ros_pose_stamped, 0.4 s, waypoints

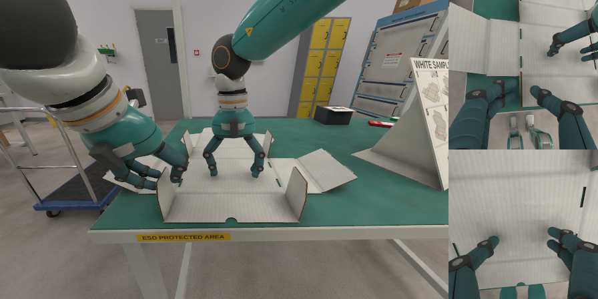R 532 -25 25, -1 -5 -100, -1 -100 5, 80, tips 0 -49 145, 12 48 147, -12 48 147. L 438 107 69, 46 -14 -88, -6 -99 13, 21, tips 0 20 145, 12 -18 146, -12 -18 147. Base. Head 0 26. Camera 199 0 240, 90 0 -44, 0 -100 0
right_pose: {position: {x: 0.5316, y: -0.0248, z: 0.0251}, orientation: {x: 1.000, y: -0.003, z: -0.005, w: 0.024}}
right_gripper: {position: 0.0797}
right_thumb: {thumb_x: 0.0000, thumb_y: -0.0491, thumb_z: 0.1453}
right_index: {index_x: 0.0115, index_y: 0.0478, index_z: 0.1465}
right_middle: {middle_x: -0.0115, middle_y: 0.0477, middle_z: 0.1467}
left_pose: {position: {x: 0.4381, y: 0.1073, z: 0.0693}, orientation: {x: 0.969, y: -0.015, z: 0.236, w: 0.071}}
left_gripper: {position: 0.0211}
left_thumb: {thumb_x: 0.0000, thumb_y: 0.0198, thumb_z: 0.1454}
left_index: {index_x: 0.0115, index_y: -0.0184, index_z: 0.1463}
left_middle: {middle_x: -0.0115, middle_y: -0.0183, middle_z: 0.1465}
base: {forward: 0.0000, left: 0.0000, turn_left: 0.000}
head: {pan: -0.001, tilt: 0.450}

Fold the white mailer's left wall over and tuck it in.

right_pose: {position: {x: 0.5316, y: -0.0248, z: 0.0161}, orientation: {x: 1.000, y: -0.003, z: -0.003, w: 0.023}}
right_gripper: {position: 0.0801}
right_thumb: {thumb_x: 0.0000, thumb_y: -0.0493, thumb_z: 0.1453}
right_index: {index_x: 0.0115, index_y: 0.0482, index_z: 0.1465}
right_middle: {middle_x: -0.0115, middle_y: 0.0481, middle_z: 0.1467}
left_pose: {position: {x: 0.4412, y: 0.1063, z: 0.0634}, orientation: {x: 0.969, y: -0.017, z: 0.234, w: 0.074}}
left_gripper: {position: 0.0213}
left_thumb: {thumb_x: 0.0000, thumb_y: 0.0200, thumb_z: 0.1449}
left_index: {index_x: 0.0115, index_y: -0.0188, index_z: 0.1464}
left_middle: {middle_x: -0.0115, middle_y: -0.0186, middle_z: 0.1467}
base: {forward: -0.0001, left: 0.0004, turn_left: 0.000}
head: {pan: -0.009, tilt: 0.445}
